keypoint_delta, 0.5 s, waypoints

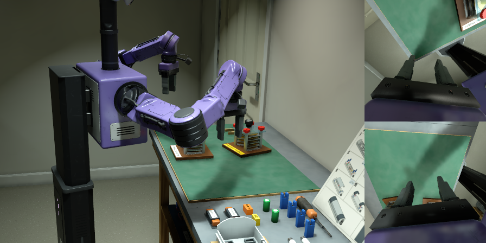R 169 496 1429, 0 100 0, -90 0 -44, 60. L -50 458 1905, 1 100 -1, -45 0 -89, 52. Base. Camera 673, 0 30 95, 100 -2 0

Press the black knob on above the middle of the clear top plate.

R501500500 L496503512499500501499500501 B500500500
